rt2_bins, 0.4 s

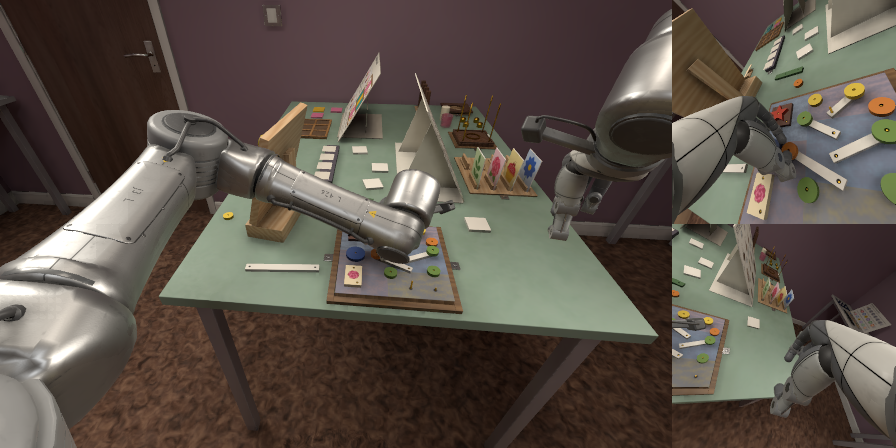R 604 -118 242, 0 0 -100, 98 -18 0, 24, tips 15 23 122, 17 79 124, 6 47 80, -11 43 71. L 662 156 45, 0 0 -100, -68 -74 0, 5, tips 17 -35 122, 19 -66 124, 7 -47 80, -11 -44 71. Base. Head 23 37. Camera 136 34 527, 73 31 -61, 39 -92 0

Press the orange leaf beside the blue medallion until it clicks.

0 128 128 128 128 128 128 196 128 128 128 128 128 128 128 128 128 128 128 128 128 128 125 128 128 128 255 129 124 128 128 132 128 128 128 128 128 128 128 128 128 128 128 128
